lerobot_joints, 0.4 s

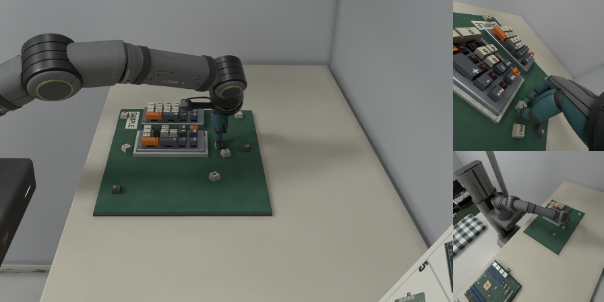R joints 11 57 42 60 2 60 -76, 571 197 24, 0 0 -100, 6 100 0, 5, tips 13 26 105, 13 50 106, 6 36 62. Torso joints 425. Base. Camera 520 -911 607, 5 87 -48, 100 -4 3
{"j1.pos": 11.5, "j2.pos": 56.6, "j3.pos": 41.7, "j4.pos": 60.2, "j5.pos": 2.1, "j6.pos": 60.3, "j7.pos": -76.0, "grip.pos": 6, "thumb_x.pos": 12.7, "thumb_y.pos": 26.0, "thumb_z.pos": 104.8, "index_x.pos": 13.3, "index_y.pos": 50.0, "index_z.pos": 105.6, "middle_x.pos": 5.6, "middle_y.pos": 36.3, "middle_z.pos": 62.1, "t1.pos": 424.5, "forward.pos": 0.0, "left.pos": 0.0, "turn_left.pos": 0.0}

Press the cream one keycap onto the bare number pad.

{"j1.pos": 18.5, "j2.pos": 41.3, "j3.pos": 47.3, "j4.pos": 81.3, "j5.pos": 7.0, "j6.pos": 54.5, "j7.pos": -74.2, "grip.pos": 0, "thumb_x.pos": 13.6, "thumb_y.pos": 37.5, "thumb_z.pos": 101.1, "index_x.pos": 15.0, "index_y.pos": 39.9, "index_z.pos": 101.6, "middle_x.pos": 5.6, "middle_y.pos": 36.4, "middle_z.pos": 56.9, "t1.pos": 424.5, "forward.pos": 0.0, "left.pos": -0.2, "turn_left.pos": 0.0}
